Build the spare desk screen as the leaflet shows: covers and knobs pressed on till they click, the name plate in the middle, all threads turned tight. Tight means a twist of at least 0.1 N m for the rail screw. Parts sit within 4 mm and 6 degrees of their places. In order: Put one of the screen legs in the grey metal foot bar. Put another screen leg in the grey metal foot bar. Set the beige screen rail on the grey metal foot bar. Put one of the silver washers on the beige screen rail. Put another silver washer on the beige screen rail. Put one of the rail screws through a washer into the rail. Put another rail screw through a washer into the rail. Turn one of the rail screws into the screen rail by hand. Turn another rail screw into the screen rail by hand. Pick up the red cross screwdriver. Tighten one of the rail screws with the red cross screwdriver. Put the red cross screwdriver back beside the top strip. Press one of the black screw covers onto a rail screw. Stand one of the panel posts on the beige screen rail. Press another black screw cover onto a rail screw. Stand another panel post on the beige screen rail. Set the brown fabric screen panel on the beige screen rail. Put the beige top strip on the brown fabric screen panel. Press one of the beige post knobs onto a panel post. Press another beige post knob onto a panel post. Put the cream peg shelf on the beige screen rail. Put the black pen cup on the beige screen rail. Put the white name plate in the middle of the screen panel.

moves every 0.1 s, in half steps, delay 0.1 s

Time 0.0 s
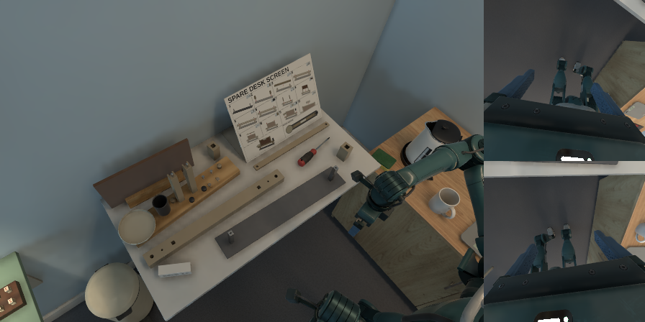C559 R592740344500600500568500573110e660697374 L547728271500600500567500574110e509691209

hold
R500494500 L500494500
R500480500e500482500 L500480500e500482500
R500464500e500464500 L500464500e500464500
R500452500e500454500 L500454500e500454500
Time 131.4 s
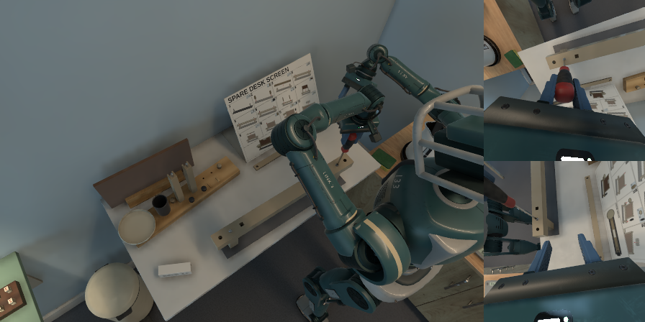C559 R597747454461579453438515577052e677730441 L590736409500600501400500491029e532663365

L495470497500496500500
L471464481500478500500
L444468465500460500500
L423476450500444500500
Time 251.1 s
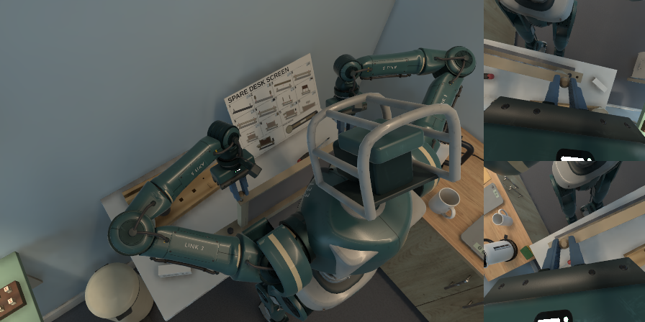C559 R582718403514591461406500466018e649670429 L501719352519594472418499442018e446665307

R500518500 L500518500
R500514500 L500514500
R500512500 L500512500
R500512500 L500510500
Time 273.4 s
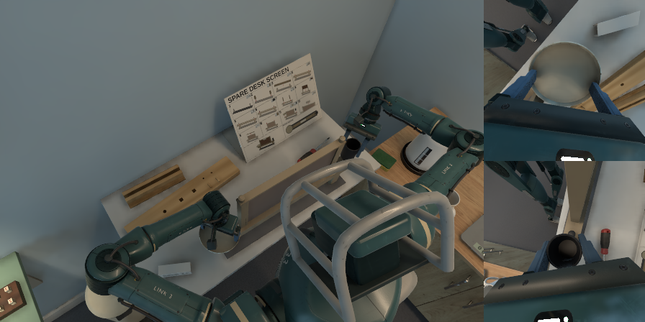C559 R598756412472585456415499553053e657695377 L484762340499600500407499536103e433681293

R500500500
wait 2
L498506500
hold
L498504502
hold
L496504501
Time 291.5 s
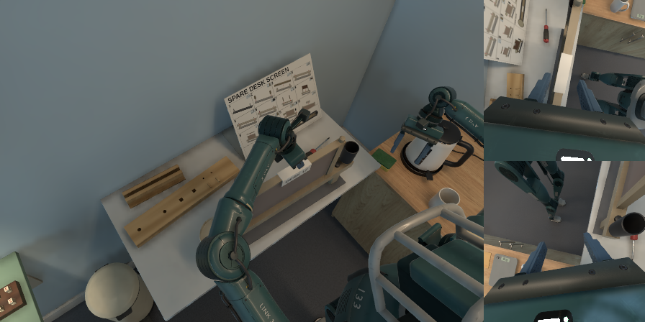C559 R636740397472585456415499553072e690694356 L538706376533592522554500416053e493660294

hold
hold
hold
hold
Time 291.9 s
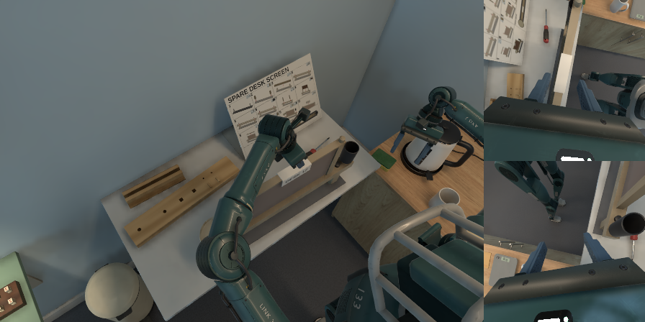C559 R636740397472585456415499553072e690694356 L538706376533592522554501416053e493660294

hold
hold
hold
hold
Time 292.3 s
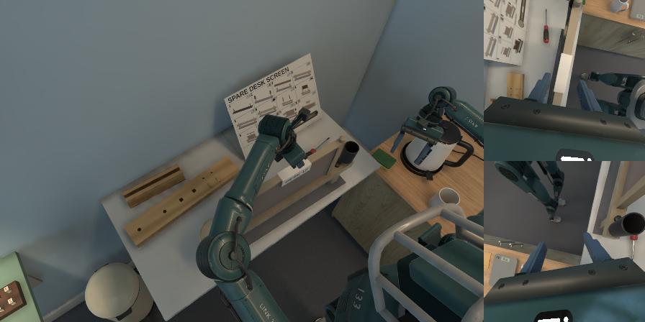C559 R636740397472585456415499553072e690694356 L538706376533592522554501416053e493660294

done
